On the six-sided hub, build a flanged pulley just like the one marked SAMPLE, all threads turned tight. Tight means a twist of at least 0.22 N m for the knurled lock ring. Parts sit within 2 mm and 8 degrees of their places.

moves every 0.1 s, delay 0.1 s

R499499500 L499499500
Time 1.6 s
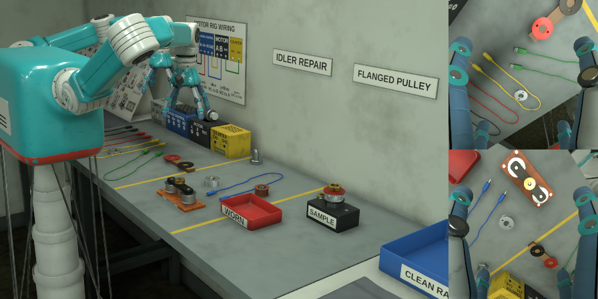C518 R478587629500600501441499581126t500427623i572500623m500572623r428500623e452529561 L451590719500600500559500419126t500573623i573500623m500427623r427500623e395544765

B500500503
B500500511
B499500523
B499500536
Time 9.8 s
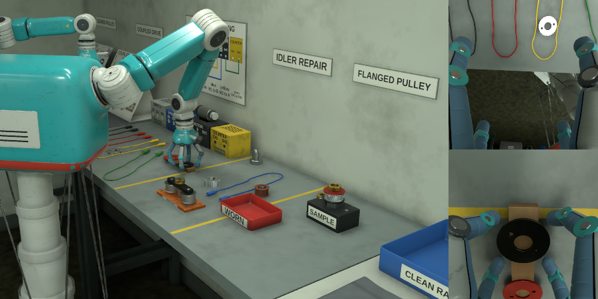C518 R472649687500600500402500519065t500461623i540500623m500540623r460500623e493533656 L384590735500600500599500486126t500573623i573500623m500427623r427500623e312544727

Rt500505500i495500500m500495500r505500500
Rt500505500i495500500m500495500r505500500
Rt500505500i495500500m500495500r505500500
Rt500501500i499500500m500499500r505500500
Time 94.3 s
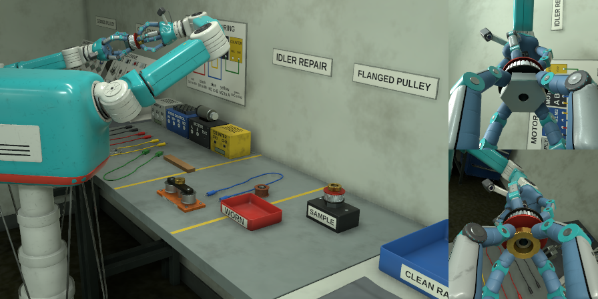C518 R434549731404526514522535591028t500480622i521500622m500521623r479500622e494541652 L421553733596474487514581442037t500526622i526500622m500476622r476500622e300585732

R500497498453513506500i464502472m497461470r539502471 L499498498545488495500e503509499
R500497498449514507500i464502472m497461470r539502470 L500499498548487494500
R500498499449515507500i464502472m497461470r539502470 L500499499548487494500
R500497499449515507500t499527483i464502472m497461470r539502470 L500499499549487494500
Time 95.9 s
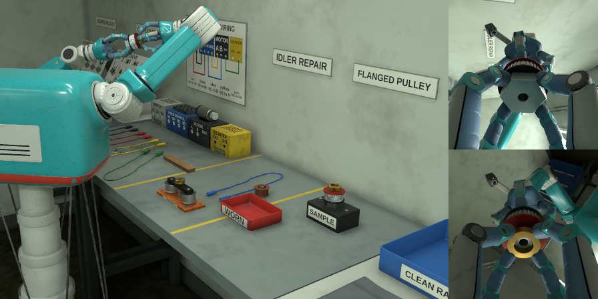C518 R434549731404526515475459412028t500479622i521500622m500521623r479500622e487531651 L421553733596473487488425565037t500526622i526500622m500476622r476500622e309604727

R499498497448514507500i463502472m497461470r538502471e500500500 L499498500549486495500
R500498498448513507500i463502472m497461470r538502471e500501501 L499498501549486494500
R500498498449513507500i463502472m497461470r538502471e501502501 L499499500549487494500
R500498498448514507500i464502472m497461470r539502470e500500500 L499499500549486494500
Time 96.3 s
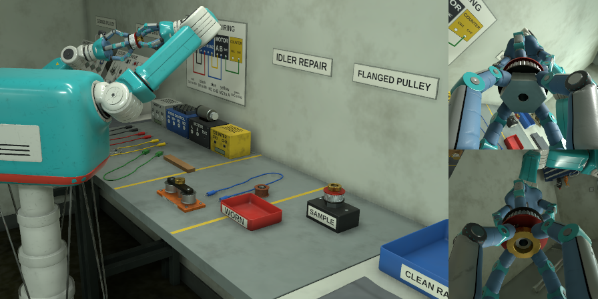C518 R433549731404526514471408472028t500479622i521500622m500521623r479500622e487531651 L421553733596474487473404494037t500526622i526500622m500476622r476500622e312607725

R500498497448514507500i464502472m497461470r539502470e500500500 L499498500549486494500
R500497497448513507500t499527483i464502472m497461470r539502470e500500500 L499497500549487495500
R500498497451513507500t499527483i464502472m497461470r538502471e501501500 L499498500546487495500
R500498498464509505500t499527483i464502472m497461470r538502471 L499499500534490496500
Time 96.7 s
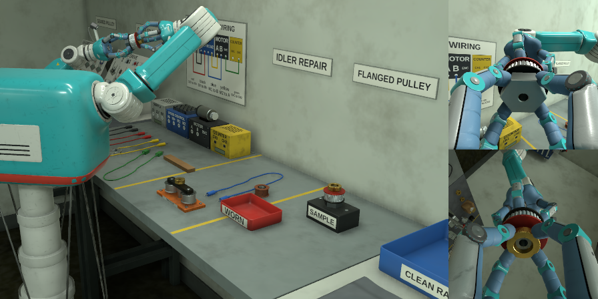C518 R433549731404526514485414549028t500479622i521500622m500521623r479500622e487531651 L421553733596474487473436428037t500526622i526500622m500476622r476500622e313609724

R500498497478505503500t499527483i464502472m497461470r538502471 L499498499521494498500
R500497498485504502500t499527483i464502472m497461470r538502471 L499498499514496498500
R500498498487504502500t499527483i464502472m497461470r538502471e502502500 L499498500512497498500r537500474
R500498498487503502500t499527483i464502472m497461470r539502471e505505500 L499498500512497499500
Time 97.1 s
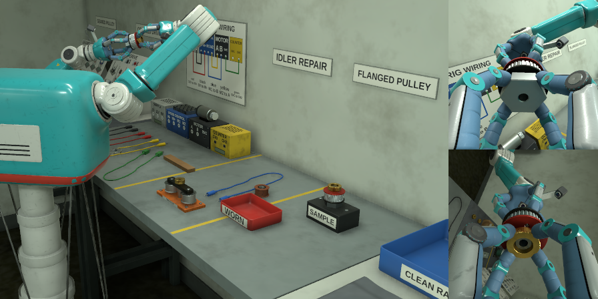C518 R433549731404526514492431572028t500479622i521500622m500521623r479500622e487530651 L421553733596473487476459412037t500526622i526500622m500476622r476500622e314610723

R501498498487503502500t499527483i464502472m497461470r538502471 L499498499513496499500
R501498498487503502500t499527483i464502472m497461470r538502471 L499498499513496498500
R500498498487504502500t499527483i464502472m497461470r539502470 L499498499512497498500
R500497498487504502500t499527483i464502472m497461470r539502470 L499498499512497499500
